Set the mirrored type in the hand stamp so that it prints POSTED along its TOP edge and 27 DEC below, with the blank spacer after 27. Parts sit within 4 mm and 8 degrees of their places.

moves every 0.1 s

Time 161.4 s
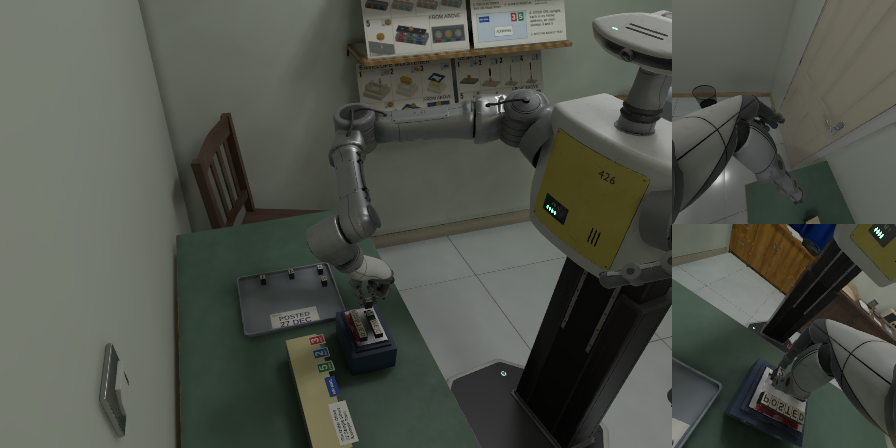C538 R520704446495600499597506526004t516536634i517564635m507548568r488547560e513633519 L575590326425566502479473594104t509510633i525388635m506387635r489387631e691564332

R500500501t501514495
R501502501499500502500t501514495
R502504502498500505500t501514495
R503505502498500506500t501514496
R503505502498500505500
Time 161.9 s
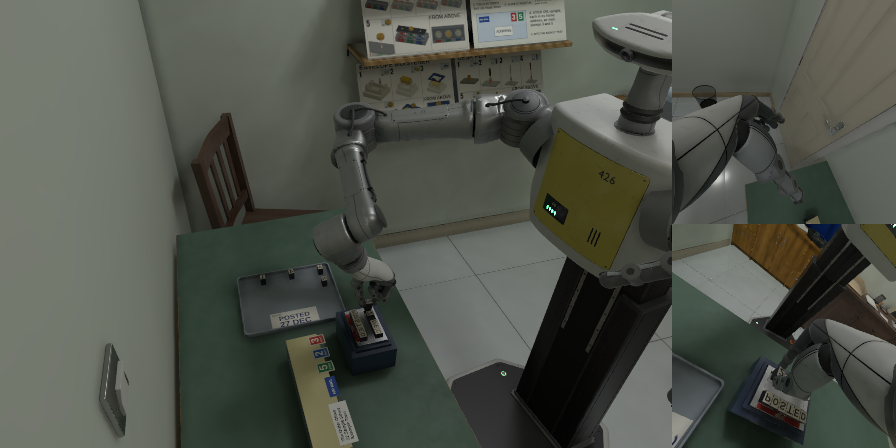C538 R520705446489599497596511525004t516536634i517564635m507548568r488547560e514633520 L575590326425566502479473594104t509510633i525388635m506387635r489387631e691564332

R503505500498500504500
R502505500
R501505500
R501504501500500501500
R501502501
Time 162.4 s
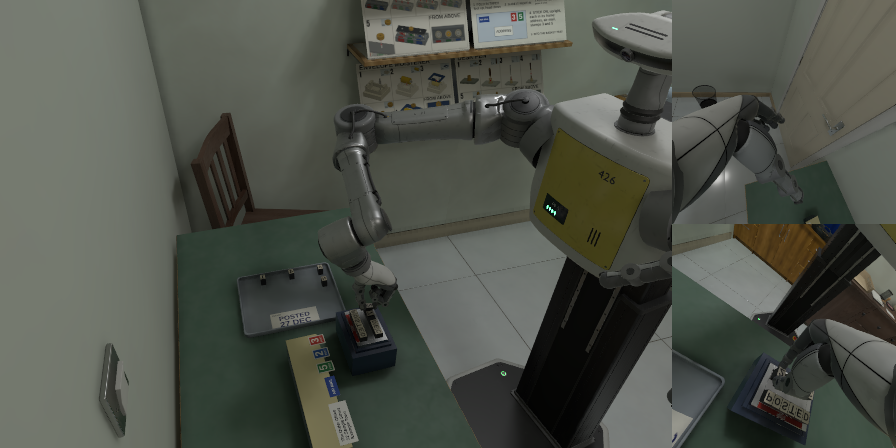C538 R521708446485599496596515525004t516536634i517564635m507548568r488547560e514634521 L575590326425566502479473594104t509510633i525388635m506387635r489387631e691564332

hold
R502500501
R503500502500500499500
R501501501501500497500
R499501500502500494500
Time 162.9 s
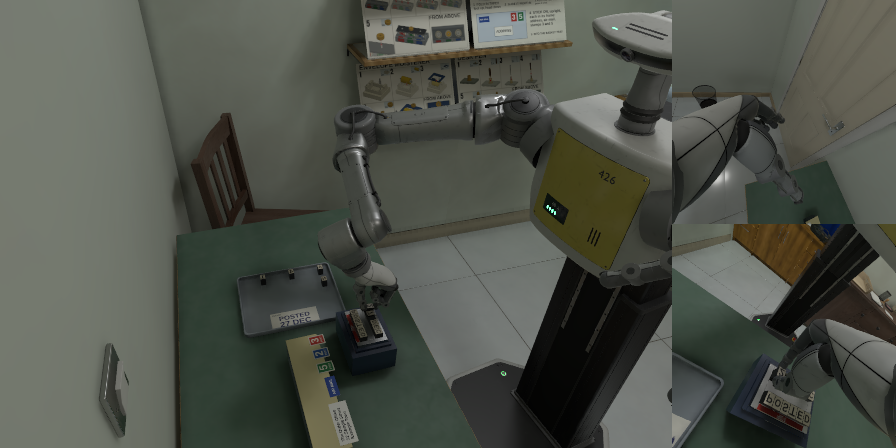C538 R521709446488599497596513525004t516536634i517564635m507548568r488547560e514635521 L575590326425566502479473594104t509510633i525388635m506387635r489387631e691564332

R497503500502500491500
R496504500502500491500
R497504500502500493500
R499503501501500496500
R500501501501500498500
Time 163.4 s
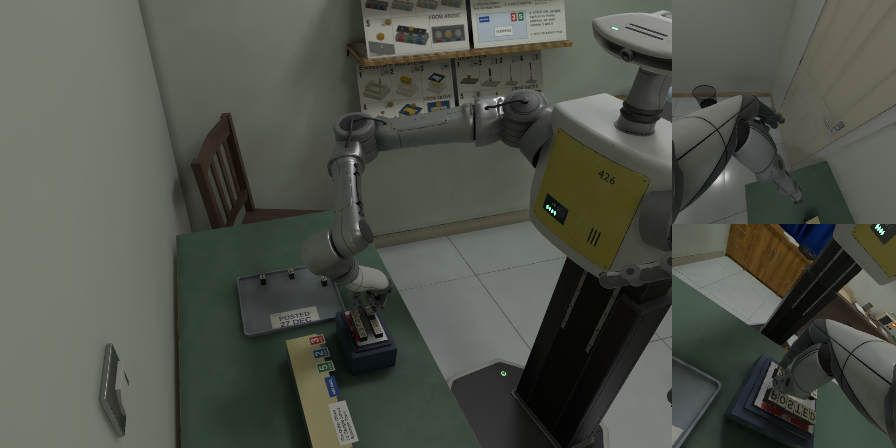C538 R520711445500600500597500525004t516536634i517564635m507548568r488547560e514638517 L575590326425566502479473594104t509510633i525388635m506387635r489387631e691564332

R500500501
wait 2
Rt501507498i501493498
Rt500499500i500499500
Ri500501500
hold
Rt500499500i500501500
hold
Rt499496500i499504500
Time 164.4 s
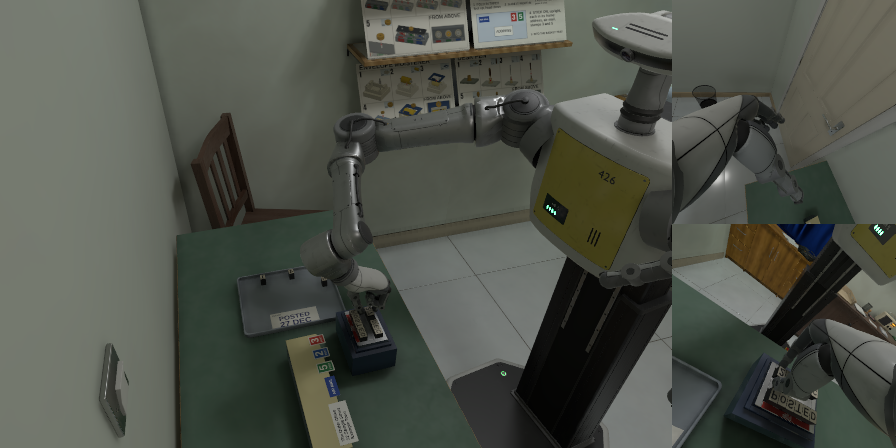C538 R520711445500600500597500525007t516534634i517566636m507548568r488547560e514638516 L575590326425566502479473594104t509510633i525388635m506387635r489387631e691564332

Rt499495500i499504499
Ri499502500
hold
Rt499496500i500499500
R501499501
R502495502
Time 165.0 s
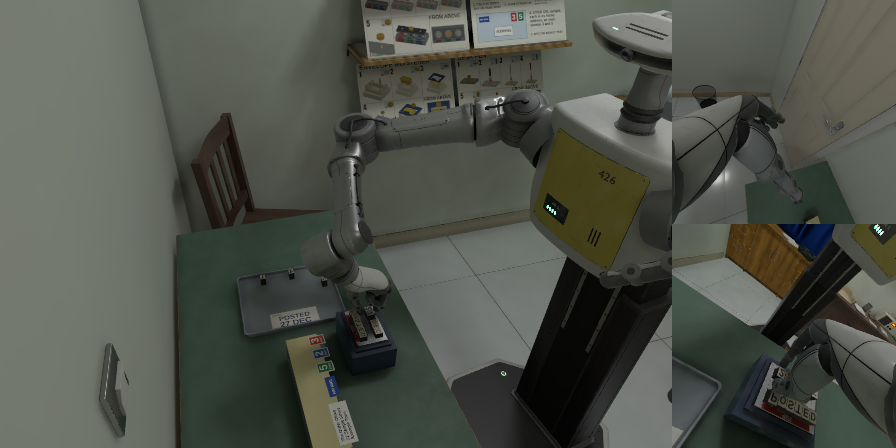C538 R520711445500600500597500525011t515531633i516569636m507548568r488547560e514638516 L575590326425566502479473594104t509510633i525388635m506387635r489387631e691564332

R501489502t499496501
R500483501500501500500t499497501i500502500m500499505r500498505e498488500
R500478500501504500500t500500501m500499504r500499505
R498475498505510501500t500503500m499499508r500499506
R496474496510519501500m499500505r501499505
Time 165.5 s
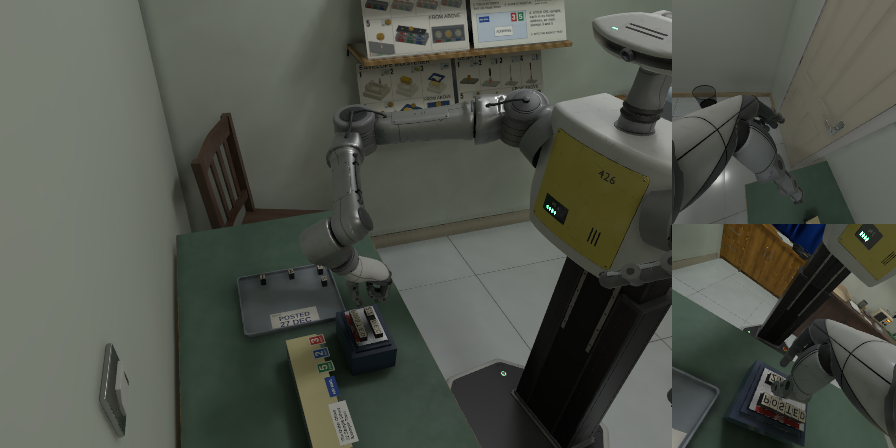C538 R520704445500600502598500522015t515528634i516571635m507547572r488546565e513632517 L575590326425566502479473594104t509510633i525388635m506387635r489387631e691564332

R492474493513527501500r501499505
R491477492515531499500m500500502r500498504
R490479491516532497500m500500502r500499502e498486488
R489482492516532496500m500500502e498486487
R487483492515532494500m500500502
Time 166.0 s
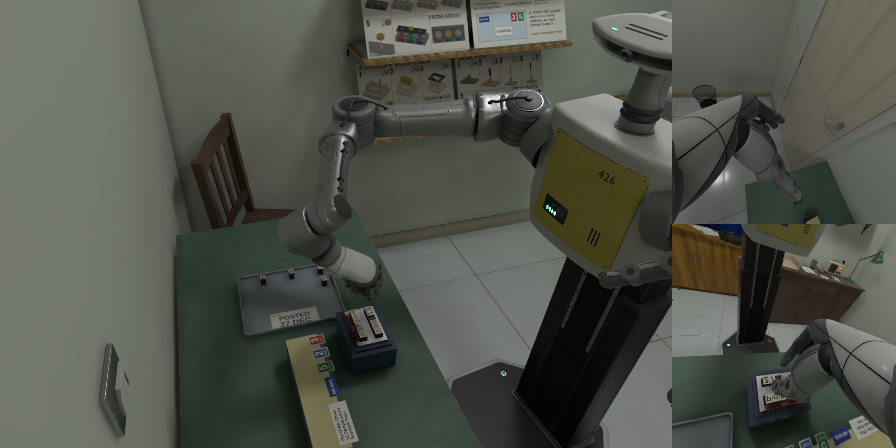C538 R516691441510595528594500467013t515530634i516571636m507547577r489544571e512624512 L575590326425566502479473594104t509510633i525388635m506387635r489387631e691565332

R486485492514532493500m500500502
R485487491512532491500m500500502
R484489491511532490500
R483490491510532488500e500502496
R481491491509532487500e500502497
